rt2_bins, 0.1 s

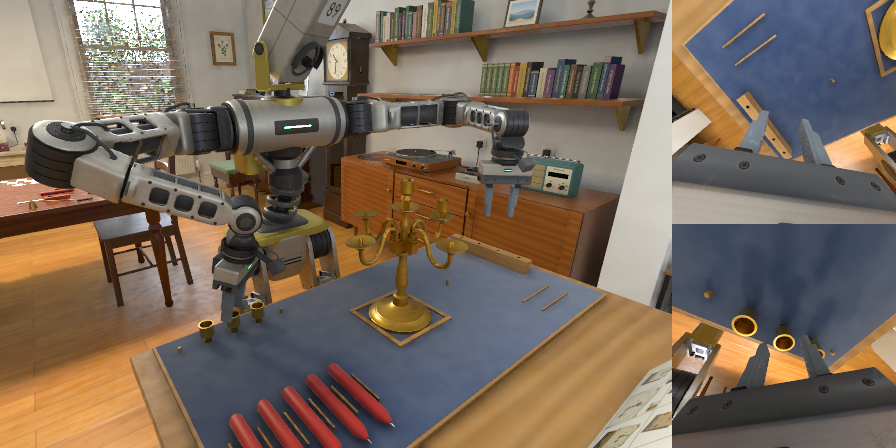R 264 -251 885, -15 -15 -98, 72 -69 0, 43. L 425 377 1014, 0 0 -100, -66 -75 0, 43. Base. Camera 941 -453 1316, -78 52 -35, 56 83 -1

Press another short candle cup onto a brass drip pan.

0 128 127 122 128 128 128 155 128 128 128 128 128 128 156 128 128 128
